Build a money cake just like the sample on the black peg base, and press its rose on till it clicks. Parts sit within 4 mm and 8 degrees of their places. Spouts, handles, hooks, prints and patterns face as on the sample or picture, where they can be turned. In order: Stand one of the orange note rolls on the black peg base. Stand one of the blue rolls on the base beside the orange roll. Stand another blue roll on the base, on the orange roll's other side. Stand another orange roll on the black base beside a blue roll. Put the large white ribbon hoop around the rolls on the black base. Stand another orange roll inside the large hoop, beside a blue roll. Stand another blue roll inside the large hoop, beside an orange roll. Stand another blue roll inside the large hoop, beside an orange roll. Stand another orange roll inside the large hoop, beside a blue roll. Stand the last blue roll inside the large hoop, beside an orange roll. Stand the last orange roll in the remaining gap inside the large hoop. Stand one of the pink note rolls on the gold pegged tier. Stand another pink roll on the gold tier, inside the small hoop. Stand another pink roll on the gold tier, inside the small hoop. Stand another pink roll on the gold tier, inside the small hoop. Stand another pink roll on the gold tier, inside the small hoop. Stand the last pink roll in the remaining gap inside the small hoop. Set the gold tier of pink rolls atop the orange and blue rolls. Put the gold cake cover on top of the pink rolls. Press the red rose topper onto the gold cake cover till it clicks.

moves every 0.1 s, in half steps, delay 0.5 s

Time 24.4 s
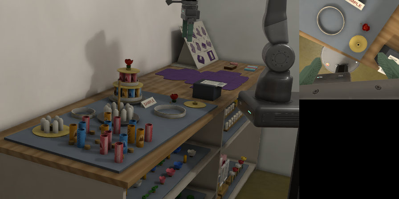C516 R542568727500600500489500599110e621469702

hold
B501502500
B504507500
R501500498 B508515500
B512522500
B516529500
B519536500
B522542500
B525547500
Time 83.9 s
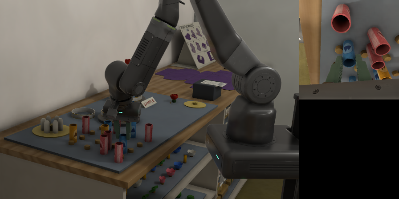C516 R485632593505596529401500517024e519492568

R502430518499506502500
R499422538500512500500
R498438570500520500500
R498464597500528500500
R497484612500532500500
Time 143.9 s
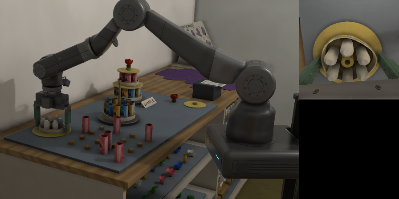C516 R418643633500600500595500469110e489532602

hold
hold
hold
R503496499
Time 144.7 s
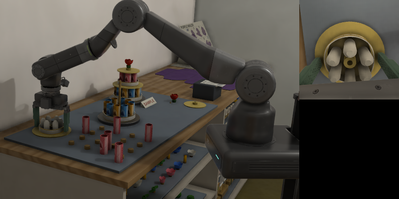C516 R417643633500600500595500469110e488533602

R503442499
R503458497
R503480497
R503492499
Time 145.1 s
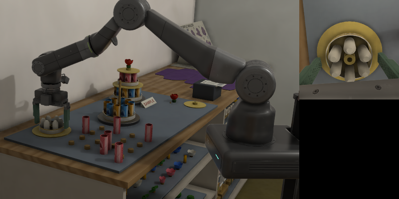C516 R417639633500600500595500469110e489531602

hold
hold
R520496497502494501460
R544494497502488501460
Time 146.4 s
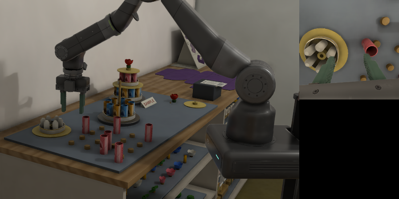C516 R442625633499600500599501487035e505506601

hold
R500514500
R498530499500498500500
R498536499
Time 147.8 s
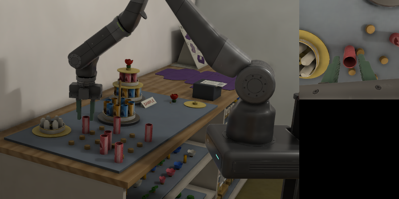C516 R448632633500600500600500493035e505507602

hold
hold
hold
hold
R501478498
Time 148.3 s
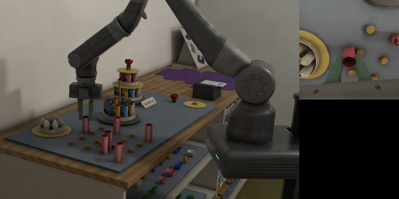C516 R448632633500600500600500493024e505507602

R496460499500498500500
R475448499500488500500
R448448502500478500500
R422450503500470500500
R411454505500468500500
R424462504500470500500
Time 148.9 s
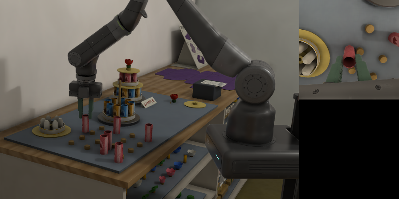C516 R448628633500600500600500494024e507505601

R448474502499476502500
R474486501499486502500
hold
hold
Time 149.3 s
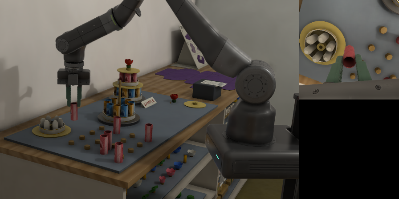C516 R433618634500600500599500514024e503509601

R503498499
R501500498
R501514498
R503532499
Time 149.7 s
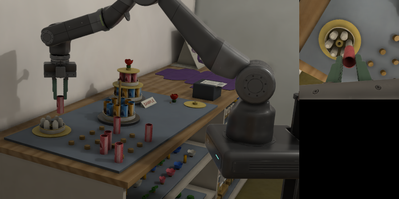C516 R425614634500600500597500525024e500512601

R503546499
R503548499
R503542499
R503532499
R503528499
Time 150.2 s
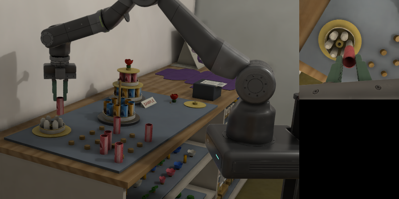C516 R425618634500600500597500525024e499514601

R503526499500500500507
R501514498
hold
hold
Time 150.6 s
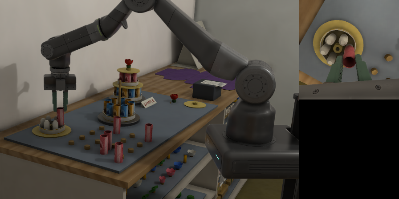C516 R425627634500600500597500525024e496518602

R503498499
hold
hold
R504474500
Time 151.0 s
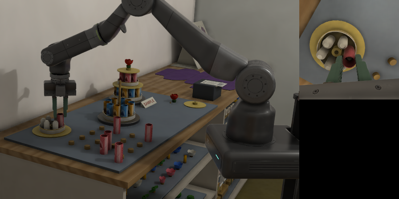C516 R425631634500600500597500525031e495520602

R511450498502500501504
R539440493
R569450485500498500500
R599472481
R615496479500496500500
R621506479
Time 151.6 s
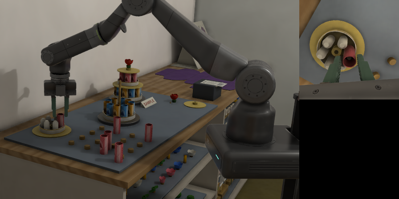C516 R425629634500600500597500525031e496519602

R621506479501496498500
R622506477
R622508477500496500500
R623508480
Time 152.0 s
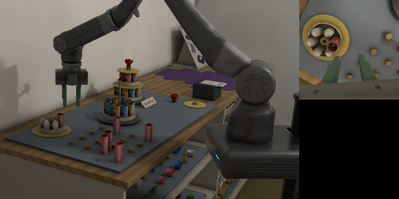C516 R439620632499600500597501526035e506505600

R621508479499496497500
R619508478
R617506479500498500500
R596504482500498500500
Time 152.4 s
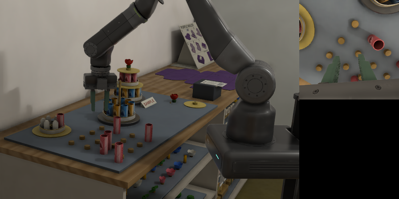C516 R468622627499600501596500529035e521491597

R567504487
R534502494
hold
hold
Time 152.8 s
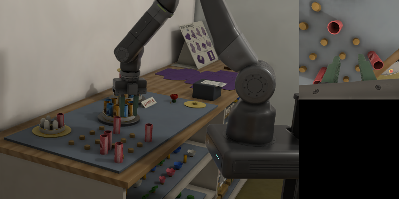C516 R491624624500600500595500531035e529485596

hold
R501500498
hold
R501502498
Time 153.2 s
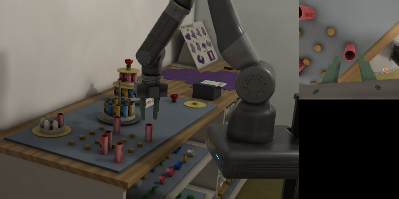C516 R506624621500600500595500532035e535481596

hold
hold
hold
R503514499
R503528499500498500500
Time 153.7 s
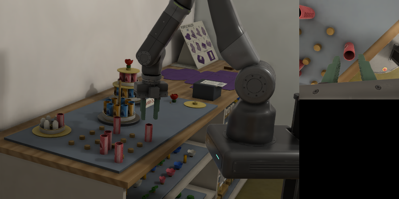C516 R506625621500600500595500532035e535482596

R503534499
R501528498
R503516499
hold
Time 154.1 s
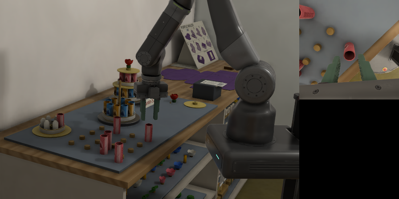C516 R506625621500600500595500532035e533482596

hold
R501500498500500500487
hold
hold
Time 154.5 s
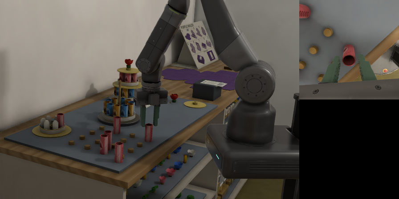C516 R506632621500600500594500533035e528486598

R502498501
hold
hold
R501498498500500500497
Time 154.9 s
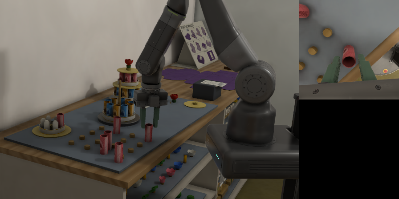C516 R506632621500600500594500533035e527486598

hold
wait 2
R502476501
R497450501
R474434505500496500500
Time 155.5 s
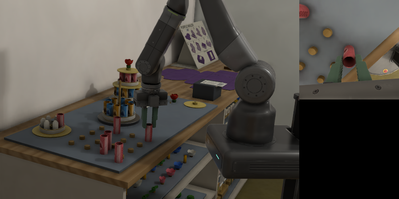C516 R506632621500600500594500533024e528486598

R445432511500488500500
R414448519500482500500
R395470525500476500500
R386484526500472500500
R386486526500472500500
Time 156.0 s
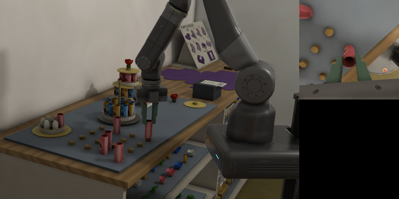C516 R505625621500600500594500533024e535482596

R386486526500472500500
R385486528502472501500
R387486528501472503500
R388486526499472502500
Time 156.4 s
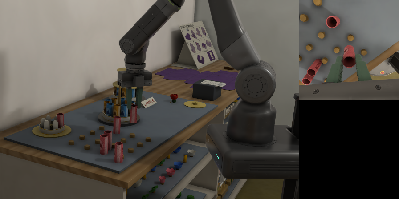C516 R489616625500600500590500545024e534482596

R388486526499472502500
R386486526500472500500
R388490525502472501500
R395500523501476503500
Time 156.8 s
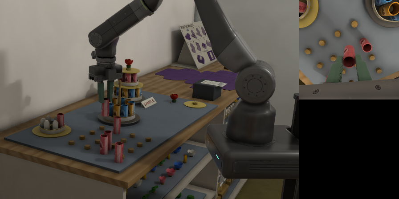C516 R460613631501600500576499565024e518493599

R425516517499482502500
R459528508499490502500
R484518503501496503500
R496504499
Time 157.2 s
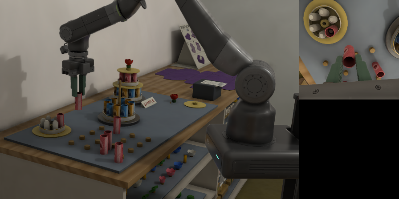C516 R435610637501600500561499579024e505507602

hold
hold
R503498499
hold
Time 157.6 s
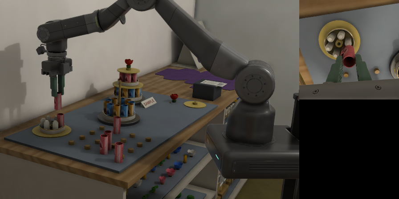C516 R421614640501600499551500586024e497517604

R503496499
R503496499
R503496499
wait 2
R503514499
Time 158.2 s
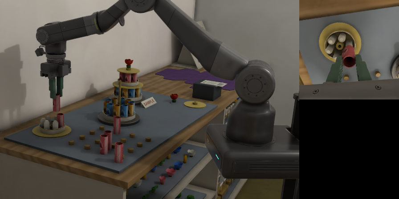C516 R421615640500600500551500586024e497518604

R503532499
R503546499
R503548499
R503544497
R503534499
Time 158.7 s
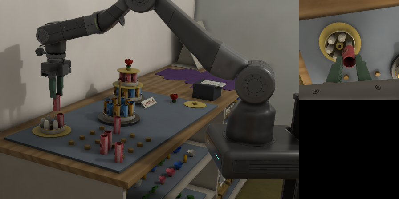C516 R421614640500600500551500586024e497518604

R503526499
R503524499500500500507
R503514499
R501502498
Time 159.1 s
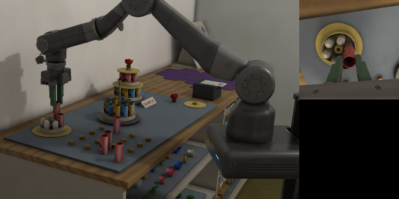C516 R421623641500600500551500586024e495522605

hold
hold
hold
hold
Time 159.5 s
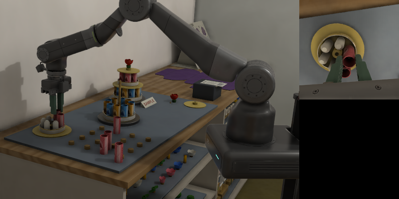C516 R421631640501600500551500586024e493526605

hold
R505476498
R513456499500498500504
R544454495500492500500
R580468491500486500500
R606482490500482500500
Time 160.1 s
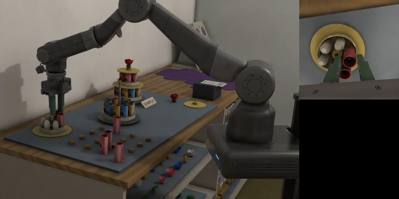C516 R421631640501600500551500586031e493526605

R619496491500480500500
R621504490500478500500
R621504490500478500500
R621502490501478498500
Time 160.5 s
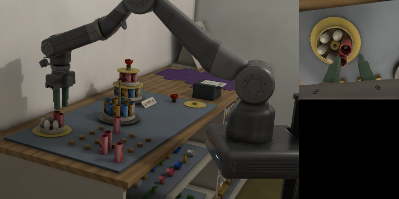C516 R430623640500600500546500589035e500514604

R615502489501480498500
R593502490500484500500
R567502493500488500500
R536500496
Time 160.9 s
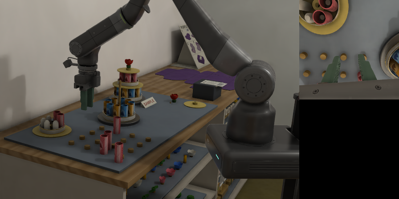C516 R452623638500600500533500594035e509503604

hold
hold
hold
hold
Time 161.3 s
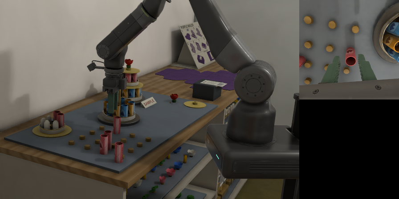C516 R475624637500600500519500598035e521492603

hold
hold
R500500500
hold
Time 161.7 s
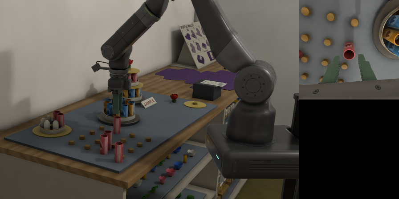C516 R477624637500600500519500598035e522491603

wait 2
R505514498
R505530498
R503536499
R503530499
R503516499
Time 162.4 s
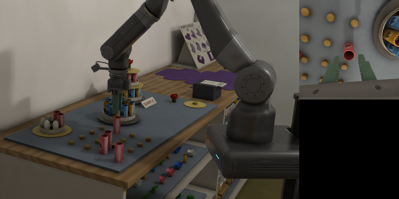C516 R476624637500600500519500598035e522492604

hold
hold
R503498499500500500487
hold
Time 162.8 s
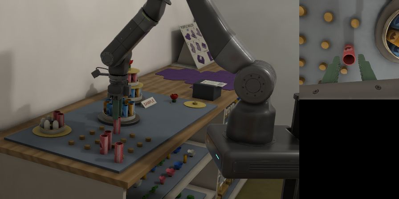C516 R477631637500600500519500598035e518495605

hold
hold
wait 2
R503498499500500500497
hold
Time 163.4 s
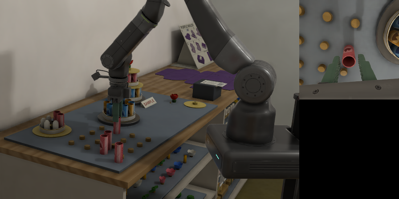C516 R477632637500600500519500598035e517496605

hold
R501478498
R493456497
R464450499500494500500
R430456504500488500500
R402462504500484500500
R389466506500480500500
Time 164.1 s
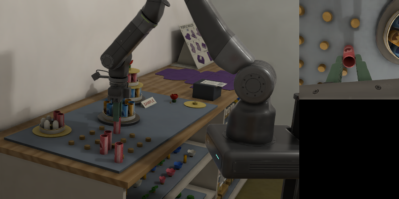C516 R477632637501600500519500598024e518495605

R385470504500476500500
R385468506500476500500
R385468506499476502500
R385470504499476502500
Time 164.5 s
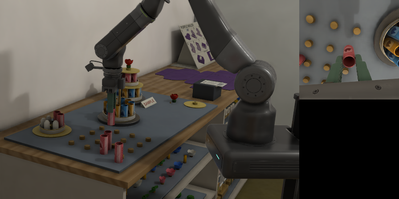C516 R466622637500600500513500599024e517495603

R385474504499476502500
R394482505501478503500
R424504504501484503500
R457522501502490501500
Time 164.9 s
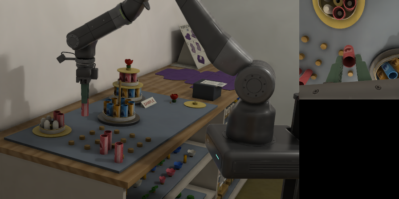C516 R444616638501600500498500600024e509502603

R483518500500494500500
R496504499499498502500
hold
hold
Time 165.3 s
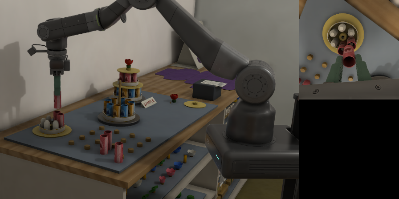C516 R417611639501600500479500598024e495521603

R503516499
R503534499
R502546501
R503548499
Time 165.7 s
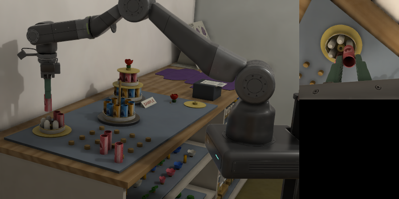C516 R413614640501600500475500597024e493525604

R503542499
R503532499
R503528499
R503524499500502500507
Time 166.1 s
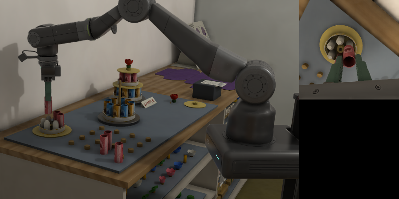C516 R413618640500600500475500597024e492526604

R501512498
hold
hold
hold
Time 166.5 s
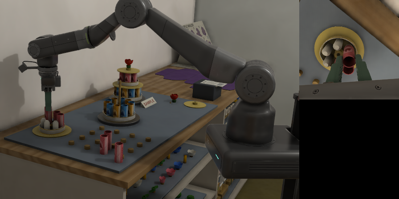C516 R413628640500600500475500597024e490531605

hold
hold
hold
R503474497
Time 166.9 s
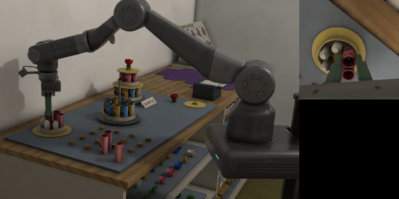C516 R413631640500600500476500597031e489532605

R510450491502498501504
R530440471502496501500
R554450447500494500500
R573472429500492500500
R586494419500490500500
R592504415500490500500
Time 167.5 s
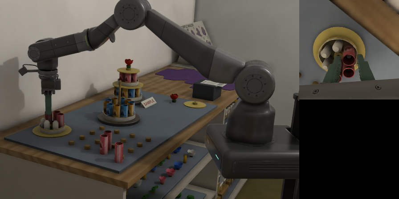C516 R414626639500600500476500597031e491529604

R592504415498490499500
R590506414499490497500
R590506414501488498500
R590506412500488500500
